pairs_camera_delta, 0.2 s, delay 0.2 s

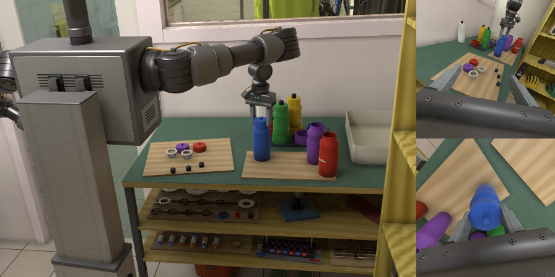R 209 -68 1705, 7 91 41, -82 -18 54, 56. L -349 -49 1683, 96 -1 29, 27 39 -88, 95. Base. Camera 830, -7 -91 -41

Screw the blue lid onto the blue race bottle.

R: position x=+1 y=+4 z=+3 rotation rx=+0.9 ry=+9.5 rz=+4.4 grip=-10 | L: position x=+1 y=+0 z=+2 rotation rx=-0.1 ry=+0.0 rz=+0.1 | base forward=+0 left=+0 turn_left=+0.0
